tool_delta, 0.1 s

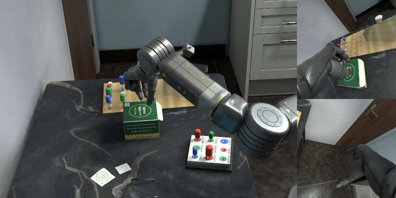R 252 560 1540, 0 100 0, -88 0 47, 96, tips 15 -12 123, 21 106 124, 4 106 125, -13 107 122, -28 104 102. L -44 700 1083, -1 100 4, 44 4 -90, 21, tips 15 -29 125, 23 -64 125, 6 -65 125, -10 -40 66, -21 -39 60. Camera 796, -3 55 84, 100 5 0

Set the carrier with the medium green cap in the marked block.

R500500499500500500500 L485443502501499500499m500500499r500500500l500500500
